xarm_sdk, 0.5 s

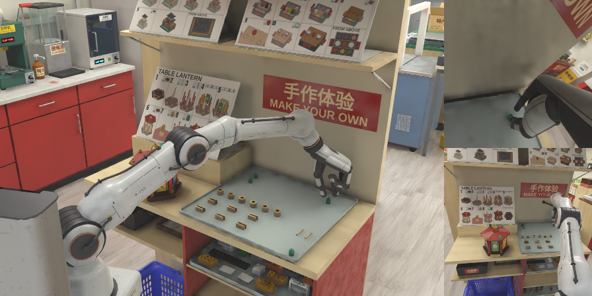R 666 -610 52, -1 1 -100, 33 -94 -1, 6, tips 21 47 177, 22 86 178, 9 62 105, -14 57 94, -30 56 85. Base. Camera -814 -572 831, 90 21 -39, 22 -97 0
arm.set_servo_cartesian([666.3, -610.1, 51.9, -179.2, 0.3, 19.4])
arm.set_gripper_position(36)
arm.move_thumb(21.5, 46.9, 176.5)
arm.move_index(22.2, 86.2, 178.3)
arm.move_middle(9.1, 61.8, 105.3)
arm.move_ring(-13.8, 57.1, 93.8)
arm.move_little(-30.3, 55.5, 85.0)
base.move(0.0, 0.0, 0.0)

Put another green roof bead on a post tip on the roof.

arm.set_servo_cartesian([667.0, -607.9, 52.4, -179.2, 0.3, 19.4])
arm.set_gripper_position(40)
arm.move_thumb(21.6, 46.6, 176.6)
arm.move_index(21.7, 86.5, 178.6)
arm.move_middle(9.0, 61.7, 105.3)
arm.move_ring(-13.9, 57.1, 93.9)
arm.move_little(-30.1, 55.5, 85.1)
base.move(-0.1, -0.1, 0.0)
